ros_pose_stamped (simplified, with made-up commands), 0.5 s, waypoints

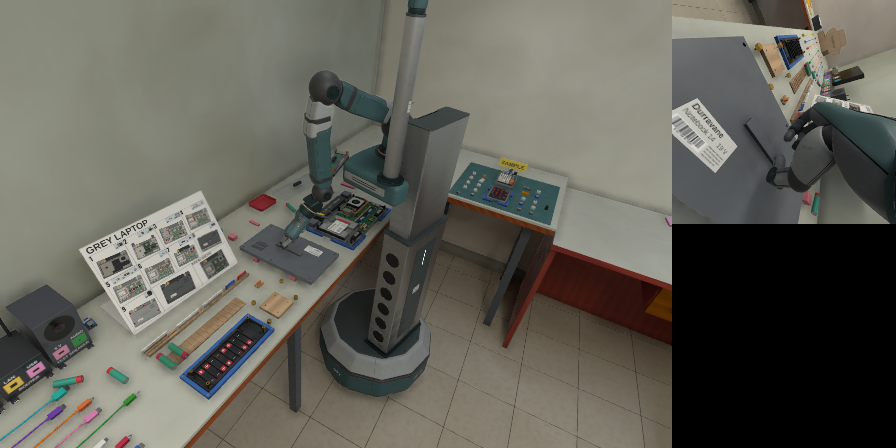R 178 414 861, 39 9 -92, -23 97 0, 14, tips 17 27 106, 17 67 107, 6 43 74. Base. Camera -670 1092 1737, 55 -60 -58, -71 -70 5
pose: {position: {x: 0.1778, y: 0.4145, z: 0.8608}, orientation: {x: -0.112, y: 0.973, z: 0.023, w: 0.203}}
gripper: {position: 0.0136}
thumb: {thumb_x: 0.0169, thumb_y: 0.0268, thumb_z: 0.1064}
index: {index_x: 0.0174, index_y: 0.0673, index_z: 0.1075}
middle: {middle_x: 0.0060, middle_y: 0.0434, middle_z: 0.0745}
base: {forward: 0.0000, left: 0.0000, turn_left: 0.000}

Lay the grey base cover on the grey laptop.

pose: {position: {x: 0.1763, y: 0.4131, z: 0.8288}, orientation: {x: -0.109, y: 0.974, z: 0.022, w: 0.200}}
thumb: {thumb_x: 0.0169, thumb_y: 0.0274, thumb_z: 0.1063}
index: {index_x: 0.0169, index_y: 0.0664, index_z: 0.1077}
middle: {middle_x: 0.0064, middle_y: 0.0436, middle_z: 0.0751}
